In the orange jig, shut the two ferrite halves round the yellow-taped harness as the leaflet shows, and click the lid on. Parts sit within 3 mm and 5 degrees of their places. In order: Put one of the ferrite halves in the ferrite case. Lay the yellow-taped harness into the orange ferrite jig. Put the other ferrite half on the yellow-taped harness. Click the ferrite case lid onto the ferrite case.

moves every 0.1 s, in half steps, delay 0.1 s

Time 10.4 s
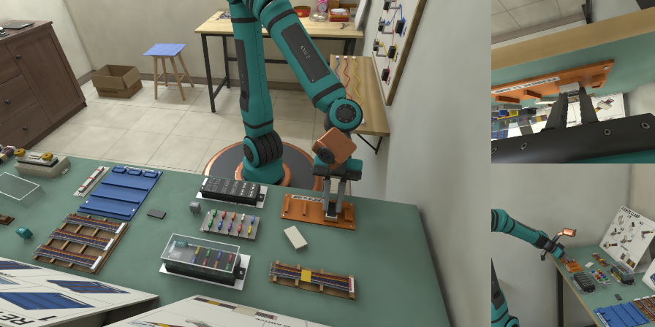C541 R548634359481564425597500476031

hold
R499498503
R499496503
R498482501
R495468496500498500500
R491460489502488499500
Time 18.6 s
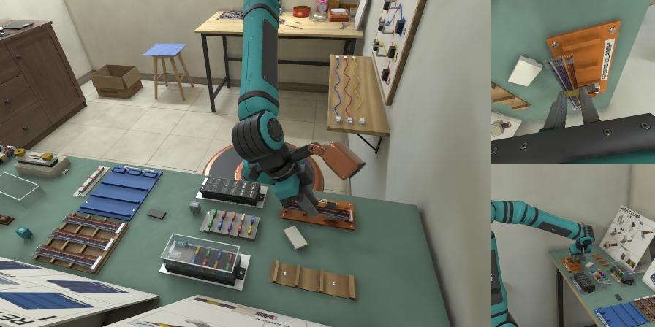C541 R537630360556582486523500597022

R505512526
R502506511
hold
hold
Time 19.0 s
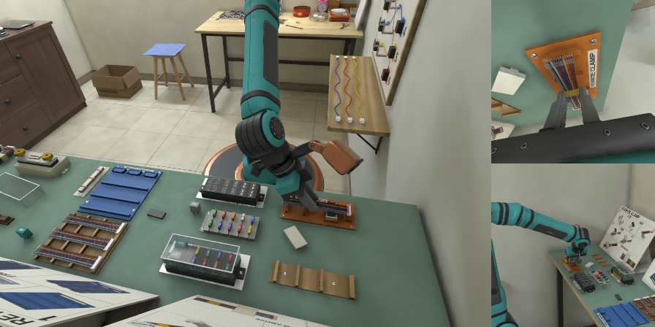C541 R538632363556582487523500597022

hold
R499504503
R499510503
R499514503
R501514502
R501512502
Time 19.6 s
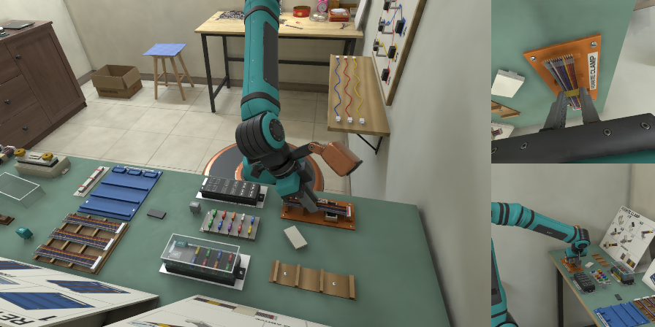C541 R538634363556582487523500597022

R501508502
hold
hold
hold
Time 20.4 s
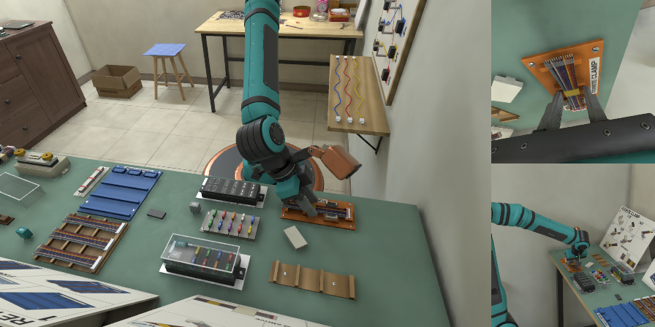C541 R538636363556582487523500597037

R500496500
R498482501
R496466501
R479446502499500498500
R459436503499502496500
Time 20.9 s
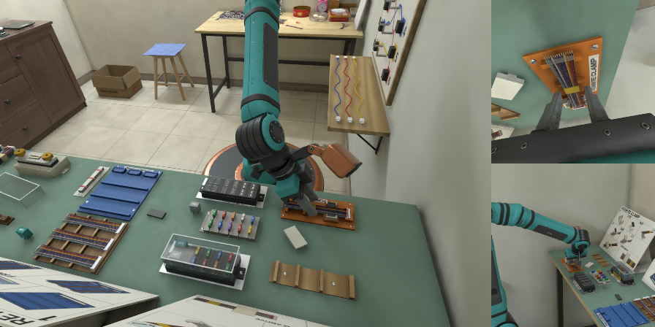C541 R538633363556582487523500597037

R426446503498502494500
R398462505498502494500
R378482504497504492500
R371492504499504491500
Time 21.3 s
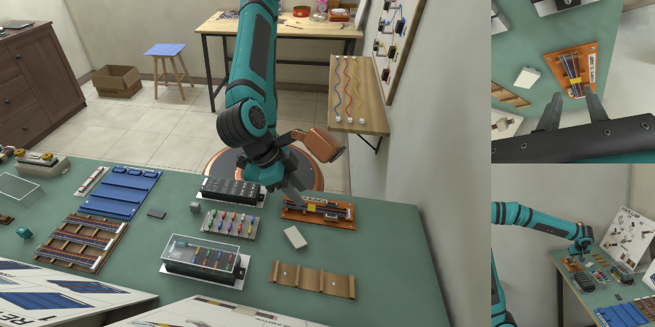C541 R522624363559579485524500597037

R366498504499504491500
R366500504499504491500
R366500504496504491500
R366500504496504491500
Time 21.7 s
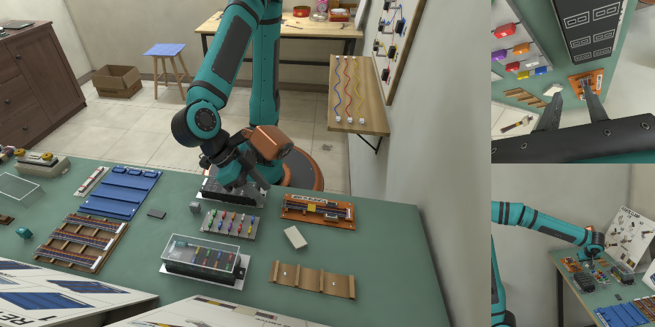C541 R503624364563576483527500596037

R366498504496504491500
R366500504499504491500
R366500504499504491500
R368500503499504491500
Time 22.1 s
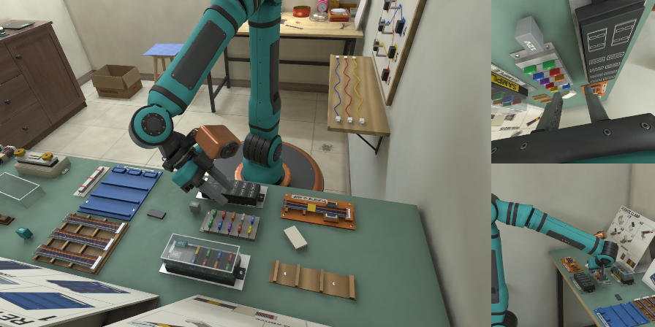C541 R480624364567571480529500596037

R369500505497504492500
R369500505497504492500
R369502505497504492500
R372508503497504492500
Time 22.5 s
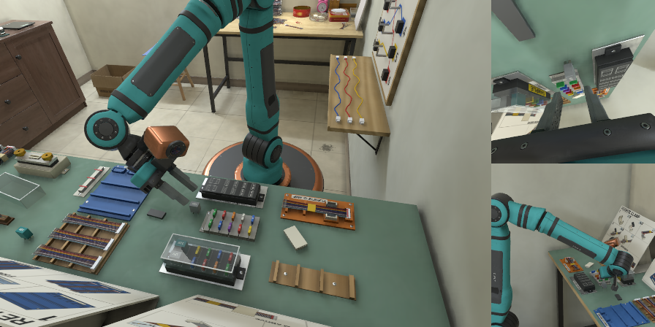C541 R455624365571567476532500595037

R391516502
R416522500
R450520500499500498500
R474514498
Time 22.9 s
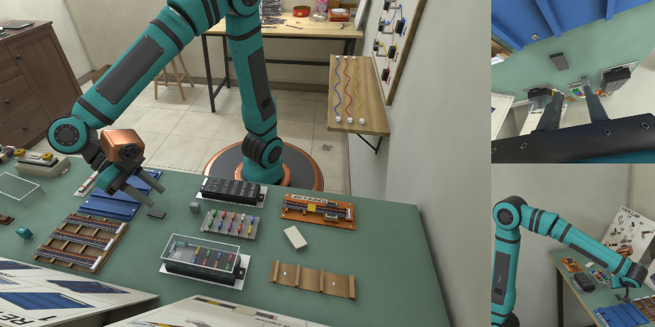C541 R440626365572564475533500594037

R493508500500500500500
hold
hold
R501498502
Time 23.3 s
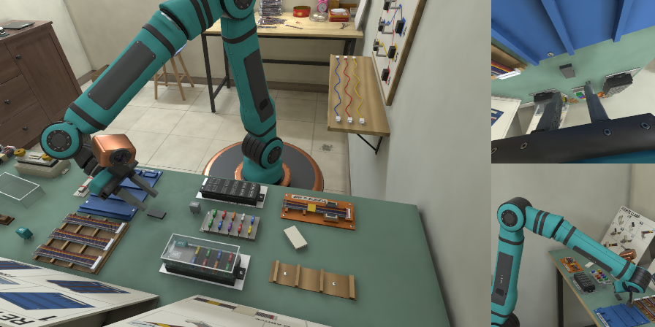C541 R438628365572564475533500594037

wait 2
R504506499
R509518496
R514530496
R514536496
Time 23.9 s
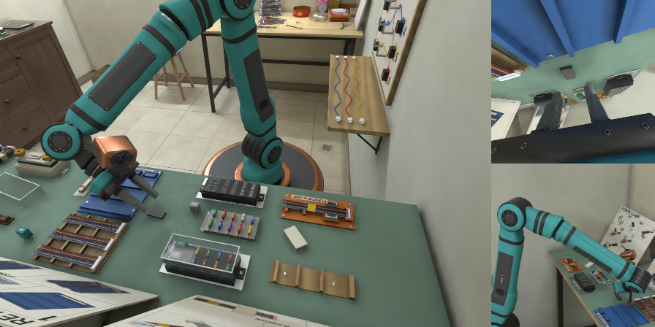C541 R438630364572564475533500594037

R511532498
R506526498
R504518499
R503510501
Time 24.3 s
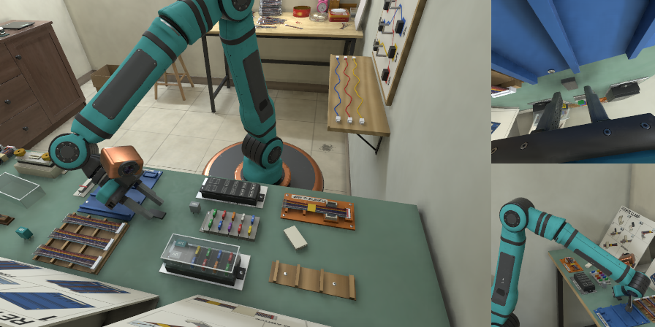C541 R440636364572564475533500594037

hold
hold
hold
R501498502500500500463
hold
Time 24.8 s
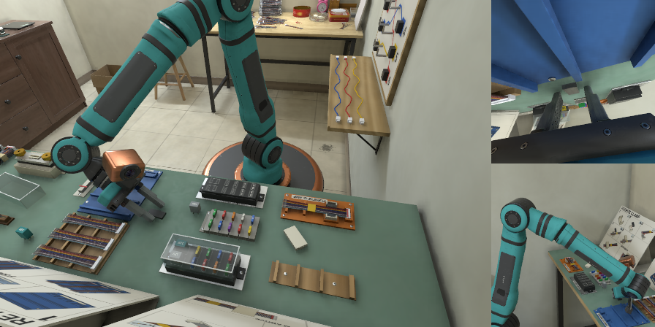C541 R440637363572564475533500594037

hold
hold
R501494502
R503480501
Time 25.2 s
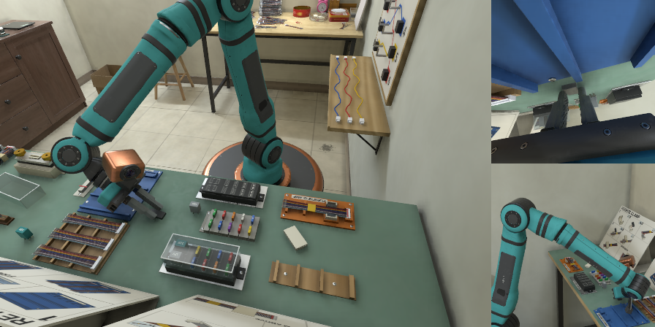C541 R440637363572564475533500594019

R508460502500504500500
R524438501500512500500
R546424501500522500500
R578432499499532503500
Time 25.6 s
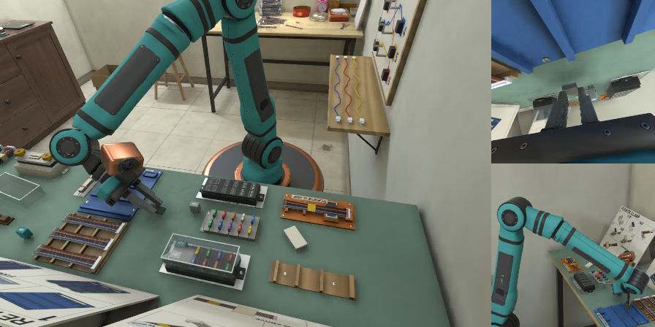C541 R443629363571564471538500592019

R606450497499540503500
R622472496501544504500
R625486497502546503500
R622496496502548503500
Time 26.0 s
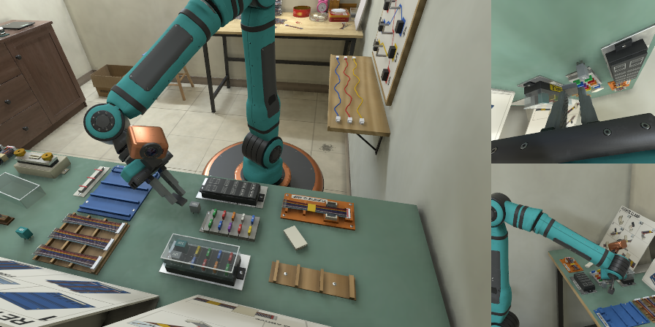C541 R462623362561566456559500581019

R618498497502548503500
R613498497503550505500
R612498498502550503500
R609498498501548504500
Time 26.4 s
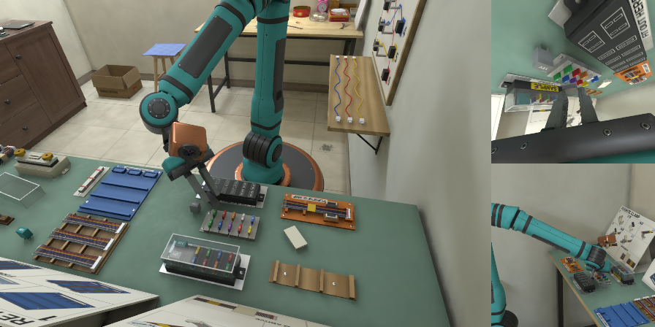C541 R483623361542569441581499558019

R607498499499548503500
R603498499498546501500
R597498498497544499500
R587498500497538499500
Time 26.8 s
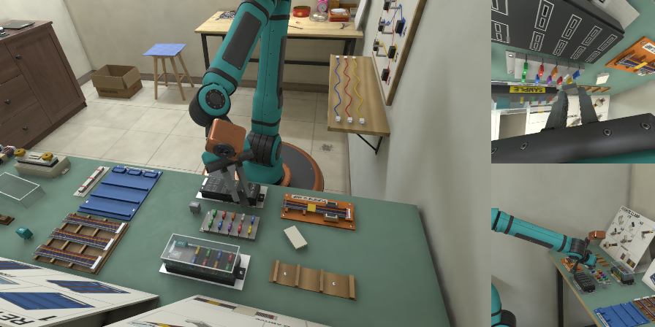C541 R498623360527569433593500537019

R577496500497534499500
R565496500497528499500
R557496499496524501500
R548496500494520499500
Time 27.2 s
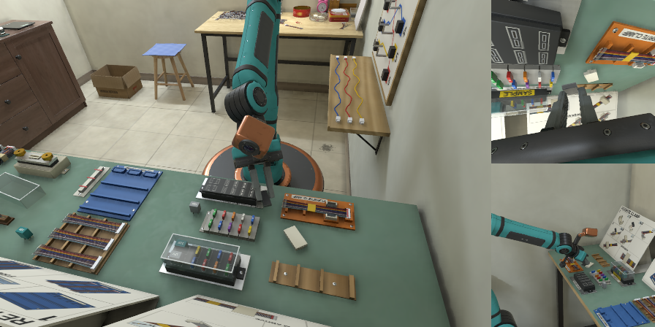C541 R510623360514569429598500520019

R543498500496518498500
R539498501497514499500
R534498501499512498500
R532496501497512499500
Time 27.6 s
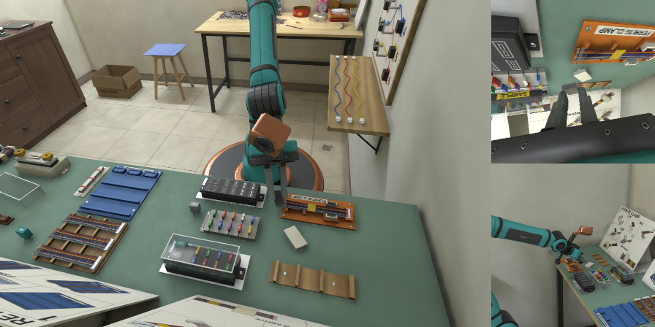C541 R518623360507567426600500510019

R532496501499512498500
R532498501497512499500
R531498499497512499500
R532498501497512499500
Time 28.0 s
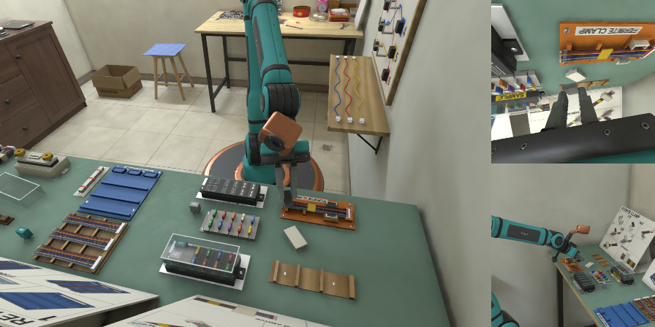C541 R522623360502566425600500503019

R533496500497512499500
R537498502497512499500
R542500501497514499500
R549502501497516499500
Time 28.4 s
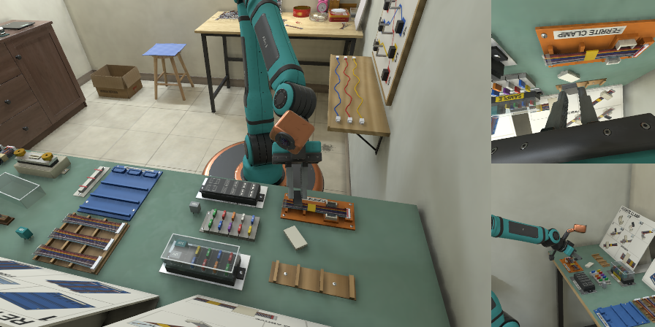C541 R528623360497565424600500496019

R557504499497520499500
R568510498497522499500
R577518497497524499500
R574528499498520501500
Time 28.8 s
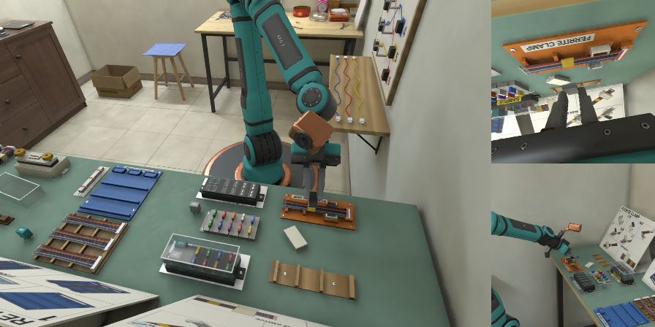C541 R541625359486564424598500482019

R562534500500516500500
R542528501
R524520501
hold
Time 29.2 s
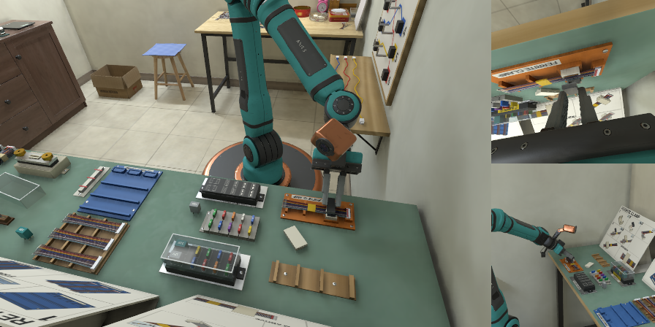C541 R547630359482564425597500477019

hold
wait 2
R498504501
R498508501
R498512501
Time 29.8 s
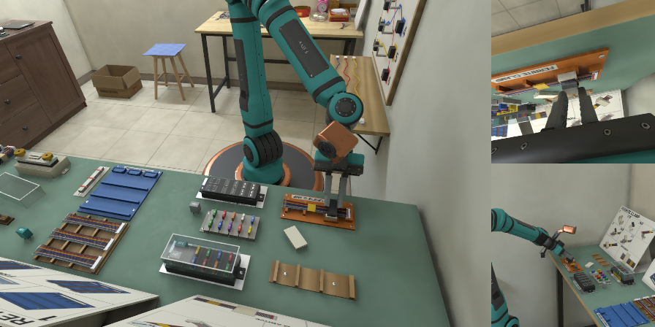C541 R548631359482564426597500477019

R501512502
R501510502
R499508503
hold
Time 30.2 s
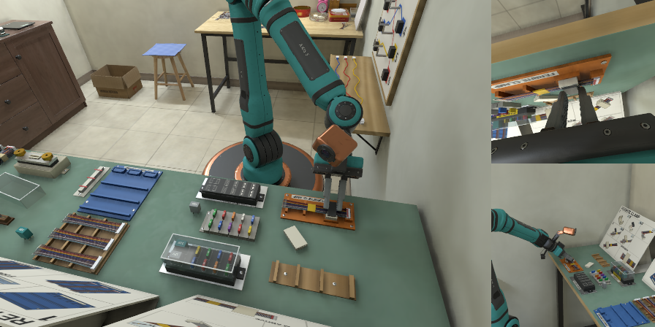C541 R548633359482564426597500477019

hold
hold
R500498500500500500529
hold
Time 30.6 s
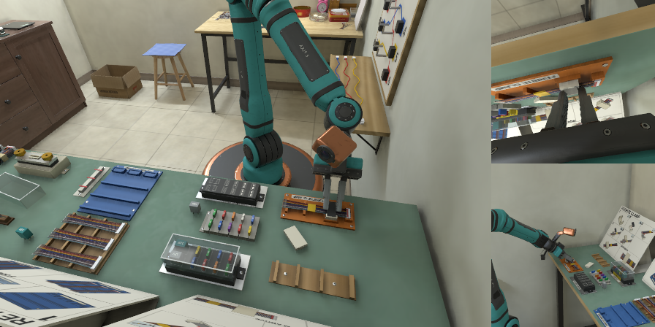C541 R548634359482564425597500477019

hold
hold
R499496503
R497482502
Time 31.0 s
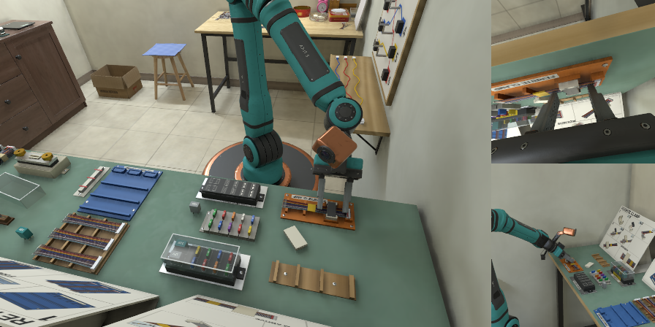C541 R548634359482564425597500477048

R493468500500498500500
R484458494502490499500
R473460489504480499500
R466470484504474499500
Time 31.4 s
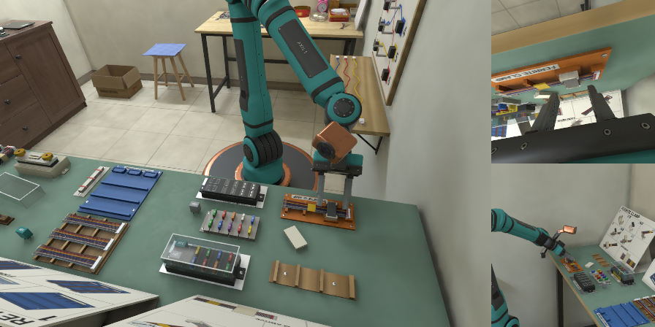C541 R546629358485565425598500480048

R465478483504472499500
R468488485506474498500
R470492487506476498500
R473496489504478499500
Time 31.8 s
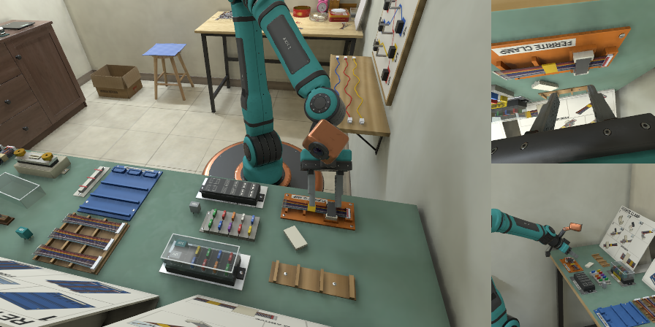C541 R541626355497568427600500495048

R476494489503480501500
R479496490501482502500
R480496492501482502500
R480496492500484500500
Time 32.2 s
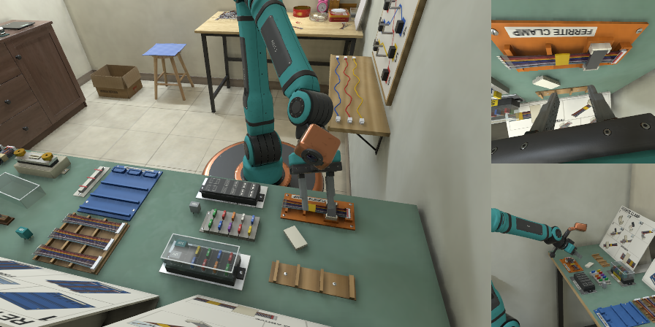C541 R537626353505569428600500507048

R481496493500484500500
R483496492497484499500
R483498492497486499500
R483498492497486499500
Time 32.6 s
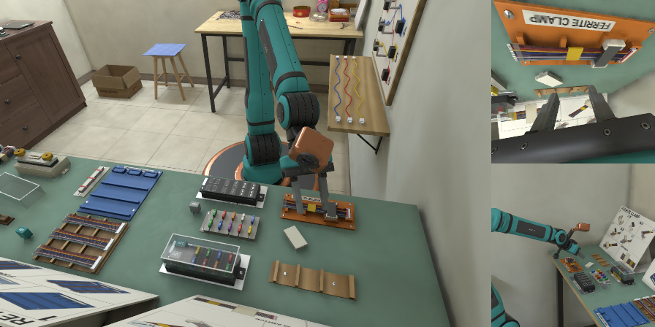C541 R533625351513569429598500518048

R483498492497486499500
R483498492497486499500
R483498492496486501500
R480498492496484501500
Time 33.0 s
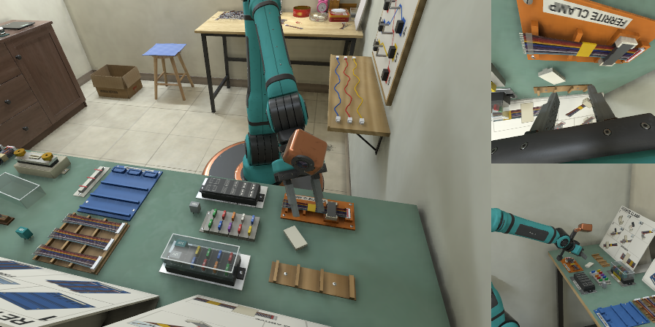C541 R531625350518568429597500524048

R479498490494484499500
R477500487494482499500
R476502485493482497500
R475504483494484499500
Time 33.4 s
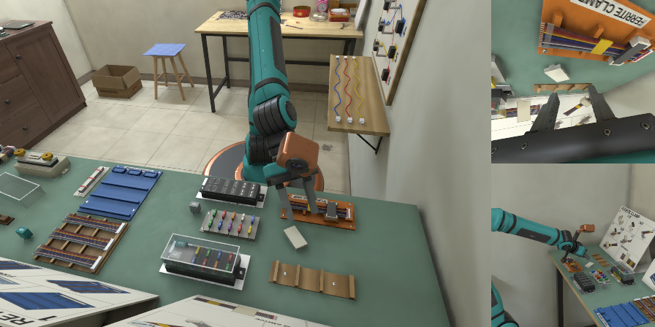C541 R527626348525566429594500534048

R479506483496488498500
R484508487497492499500
R491506489
hold
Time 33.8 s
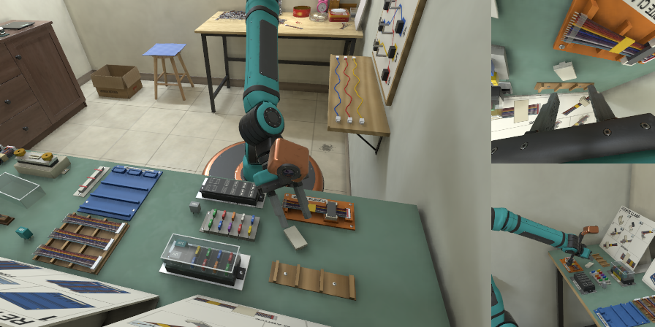C541 R524627345531564430591500540048

hold
hold
hold
R502508496503500501500
R504518492506500501500
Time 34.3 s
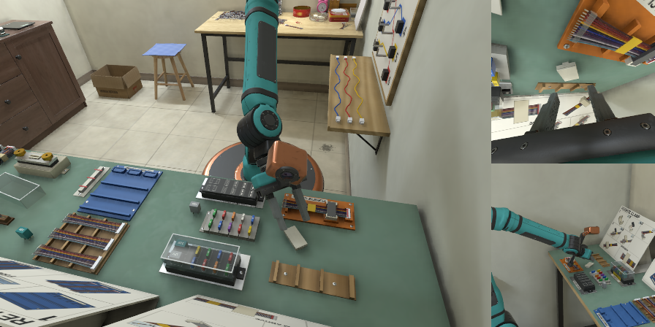C541 R523628344531564430591500541048

R506532487509500503500
R506538487511500505500
R503534491508498504500
R501528494
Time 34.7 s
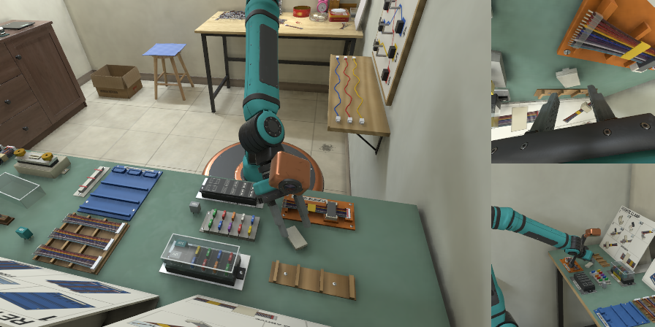C541 R525634342530569434591500541048

R499516498503500501500
R500510500
hold
hold
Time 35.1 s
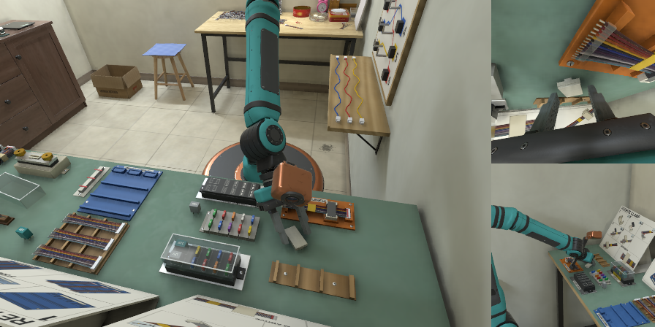C541 R525636341530570434591500541048

hold
hold
R499498503500500500460
R499498503500500500460
R501498502498500501460
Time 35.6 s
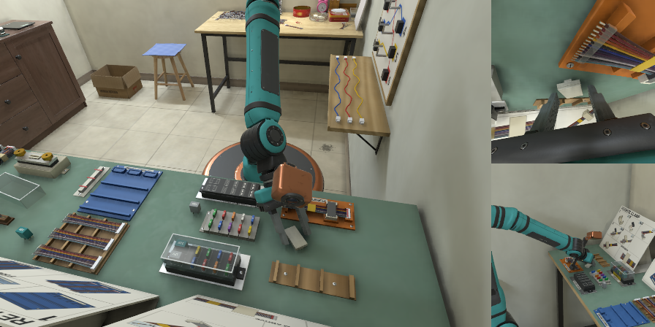C541 R525637342530570435591500541033

R501498502498500501490
R501490502500500500490
R501478502502500499490
R505464504502506499500
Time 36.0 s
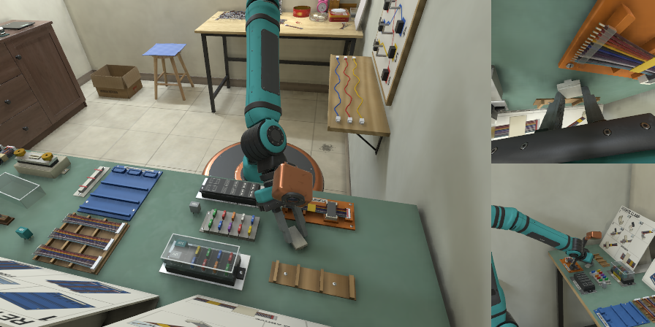C541 R525636342529570434591500541029

R508458509500512500500
R513458513497518499500
R517464515498520501500
R520474516500520500500
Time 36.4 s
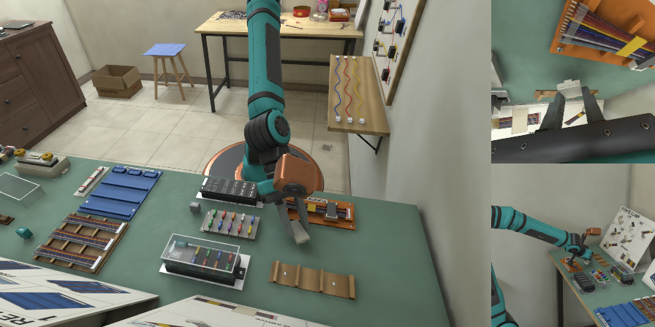C541 R526630343525569433594500534029

R521480517500520500500
R520486516500518500500
R517490515500518500500
R517494515500516500500
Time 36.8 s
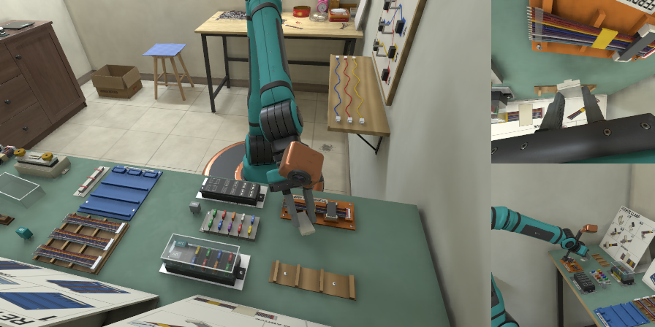C541 R530627345517570430597500523029

R517496515500516500500
R517496515500514500500
R516496513500514500500
R516498513499516498500
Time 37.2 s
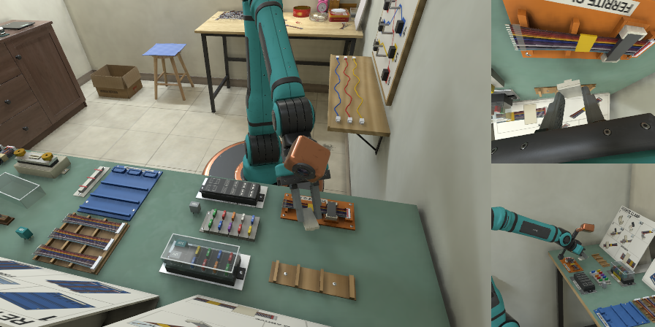C541 R532626347510570429599500515029

R516498513499516498500
R519498514500518500500
R521498517500518500500
R524498518500522500500
